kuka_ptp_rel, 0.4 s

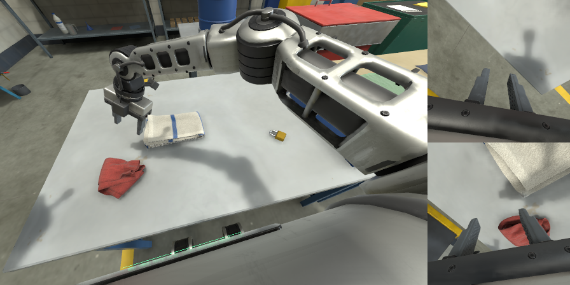R joints 93 -8 -106 58 -67 55 -90, 488 173 110, 3 43 -90, -50 -78 -38, 65. L joints 62 96 -62 120 79 -83 -37, 351 454 149, 18 17 -97, -86 -45 -24, 31. Torso joints 410. Base. Head -14 54. Camera 111 -18 453, 57 -14 -81, -24 -97 0

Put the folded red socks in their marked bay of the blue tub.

R: PTP_REL {A1 2.55, A2 -1.51, A3 -3.36, A4 5.27, A5 0.38, A6 -4.21, A7 21.48}
R: GRIP(73.8)
